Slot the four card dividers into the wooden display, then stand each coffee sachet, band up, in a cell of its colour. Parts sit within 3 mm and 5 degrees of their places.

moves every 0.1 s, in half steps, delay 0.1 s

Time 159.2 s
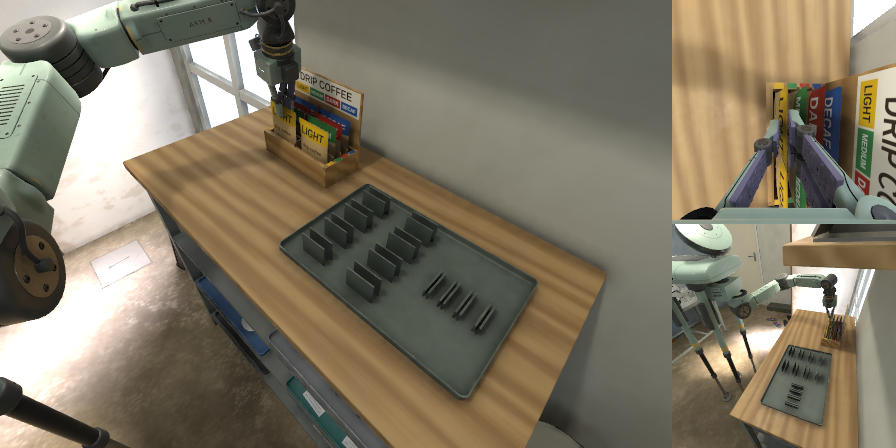C545 R469590436495596527570484569008e391547383

R500506500
R500502500500500500500
R500502500500500500504
hold
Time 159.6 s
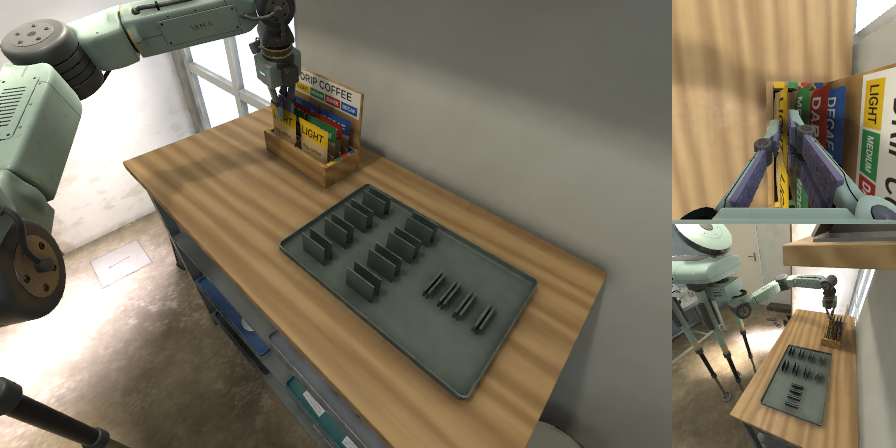C545 R469591436496596526570485569008e391548384

hold
hold
R500498500
R499484497
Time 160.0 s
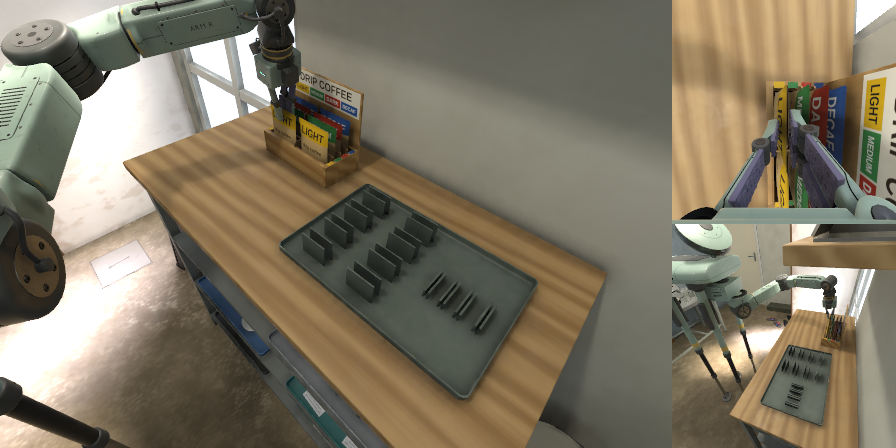C545 R469592436496596526570485569012e391548384

R498466496
R496442491
R496426483502500501540e504456486
R505424463503500502540
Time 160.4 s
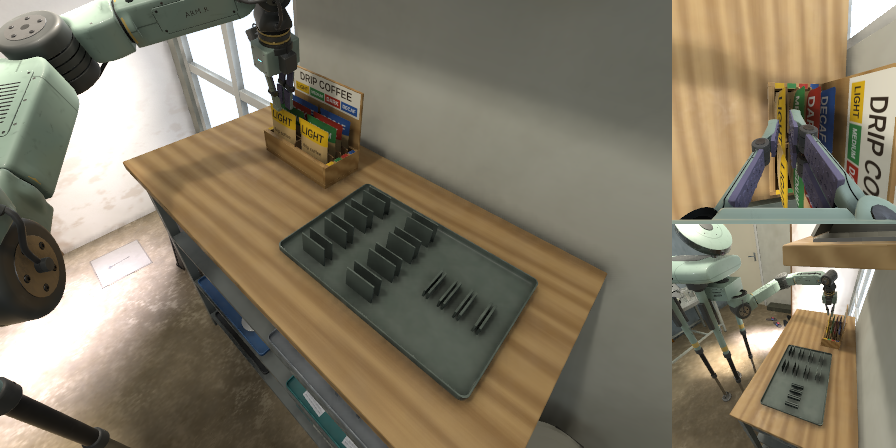C545 R469583435496596526570484569012e391545383

R514434440506500502540
R525458423508498503540
R530480415510498504537
R534498413510498504500e513474491
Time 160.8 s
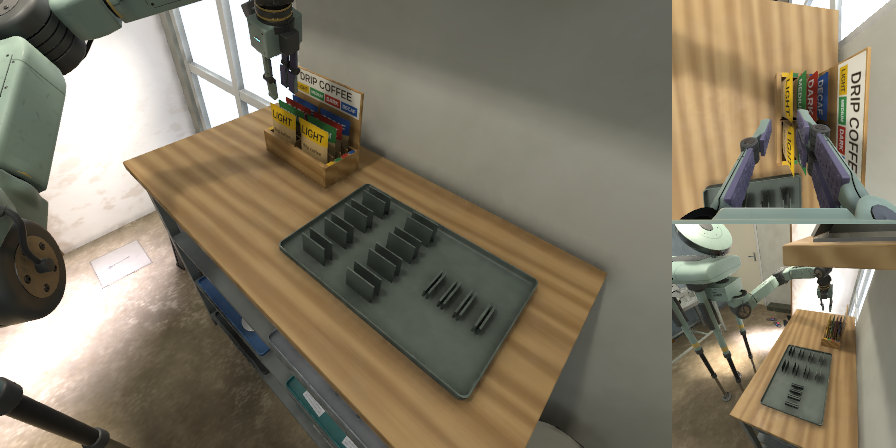C545 R472571421494595531570482569036e392536380

R536506409510498504500e520474491
R537512412510498504500e527480495
R536514416508498503500e531482496
R528510433506498502500
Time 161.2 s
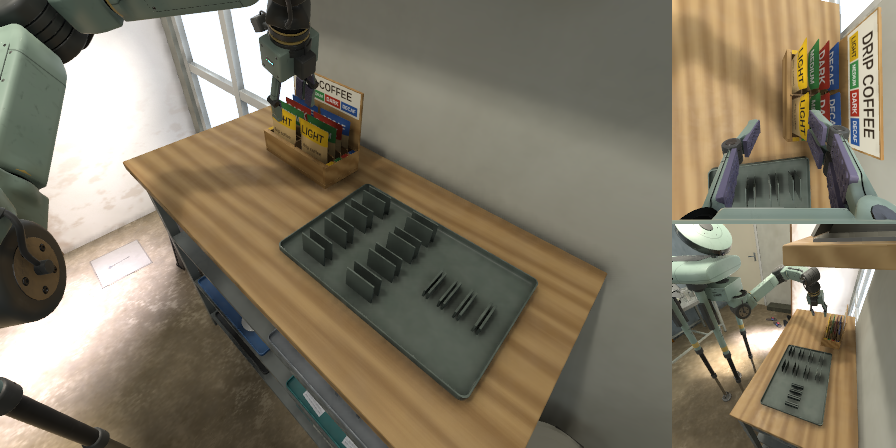C545 R480572402491592539570478568060e395531378

R524508444506498502500
R514506464
R509504478
R505502489500500500500
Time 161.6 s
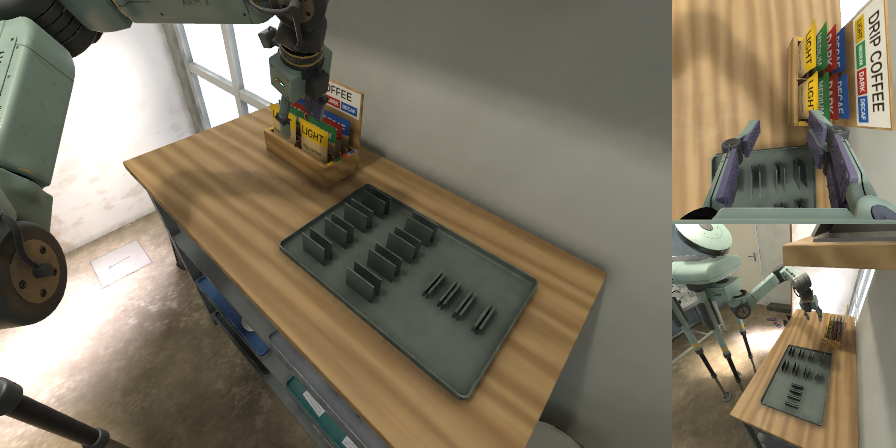C545 R484574392490590542569476568060e401529377

hold
hold
hold
hold
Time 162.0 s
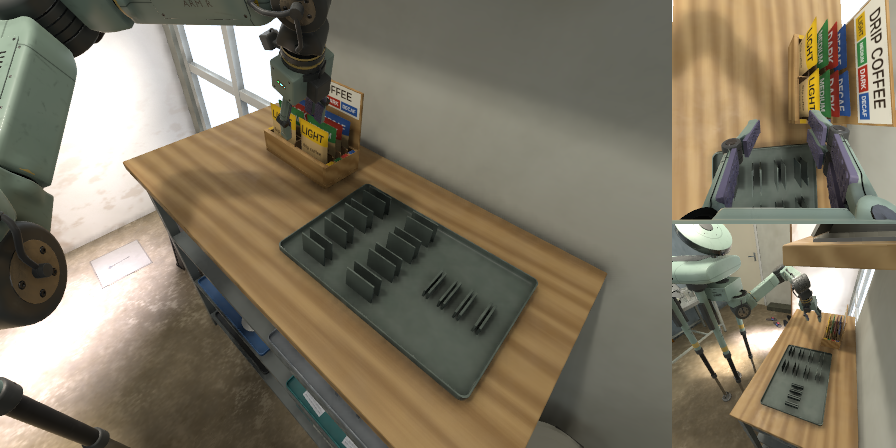C545 R485574391490590543569476568060e402529377

hold
hold
hold
hold
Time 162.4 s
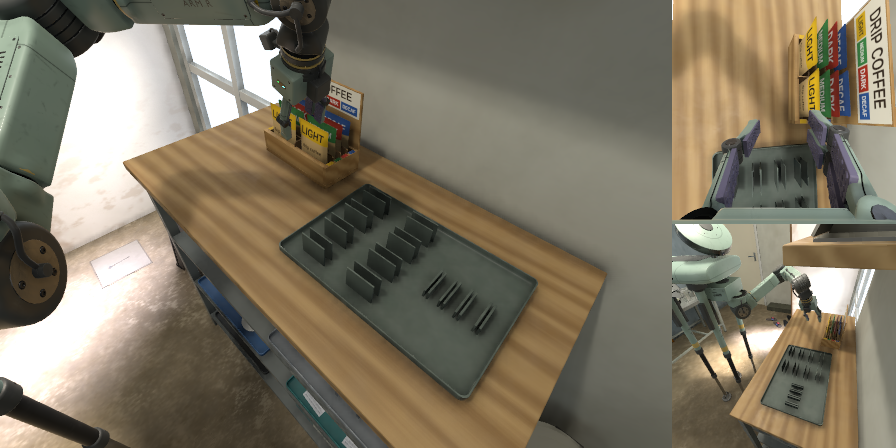C545 R485574391490590542569476568060e402529377

hold
hold
hold
hold
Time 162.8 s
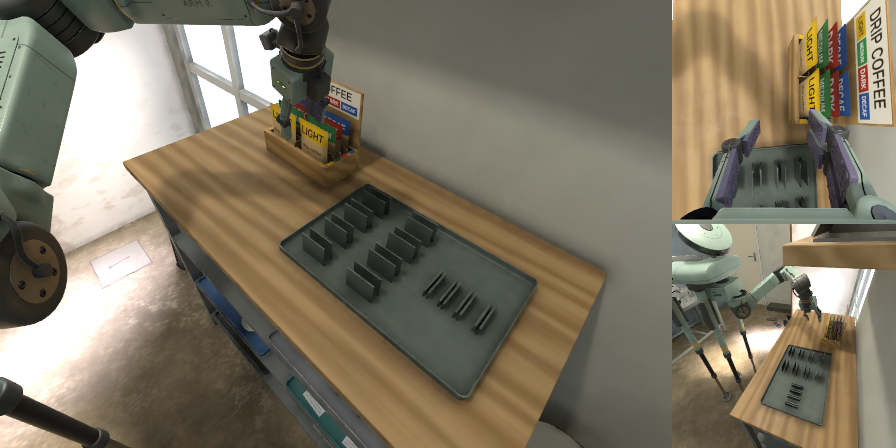C545 R485574391490590542569476568060e402529377

done
